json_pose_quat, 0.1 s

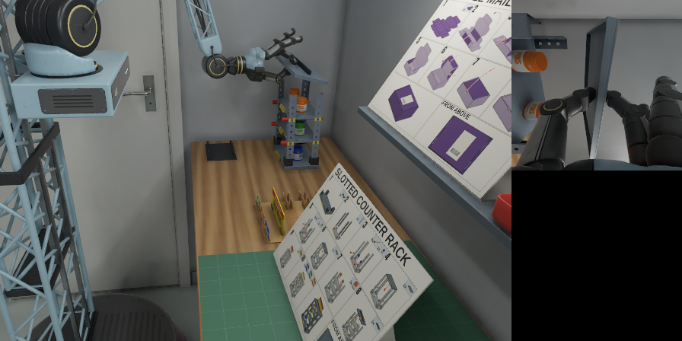R 711 411 1165, 99 14 -3, 3 -4 100, 0, tips 0 -12 175, 30 107 171, 0 8 177, -30 94 176. Base. Camera 349 -1068 1509, 15 88 -45, 99 -15 3
{"arm": {"position": [0.711, 0.411, 1.165], "rotation": [0.446, 0.481, 0.531, 0.537], "gripper": 0.000, "thumb": [0.000, -0.012, 0.175], "index": [0.030, 0.107, 0.171], "middle": [0.000, 0.008, 0.177], "ring": [-0.030, 0.094, 0.176]}, "base": [0.000, 0.000, 0.000]}

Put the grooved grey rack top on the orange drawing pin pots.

{"arm": {"position": [0.718, 0.424, 1.145], "rotation": [0.491, 0.495, 0.504, 0.510], "thumb": [0.000, 0.008, 0.164], "middle": [0.000, -0.024, 0.158]}}
